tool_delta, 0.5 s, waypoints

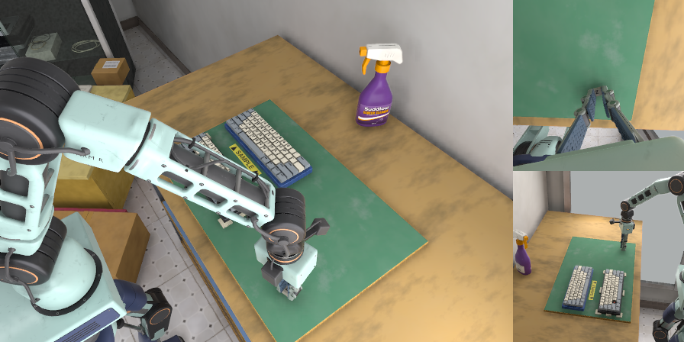R 4 747 292, 1 100 0, 78 0 -63, 16. Base. Camera 1754, -6 77 63, 100 8 0

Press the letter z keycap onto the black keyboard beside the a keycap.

R511469468500500502499 B500500500
